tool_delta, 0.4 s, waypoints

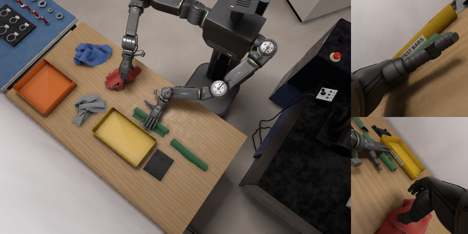R -271 1162 602, 0 100 0, -40 0 -92, 59, tips 13 4 104, 18 74 105, 4 75 106, -10 75 102, -23 76 91. L -144 1296 369, -22 92 -34, 50 40 77, 81, tips 103 -3 28, 23 -122 80, 4 -129 85, -14 -122 82, -34 -104 70. Base. Camera 2095, 0 96 28, 100 0 0

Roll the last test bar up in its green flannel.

R500500500500500500501t499500500i500501500r500500500l500501500 L500493481500500500500t500500500i500499499m499500501r500500500l500500500 B500500500
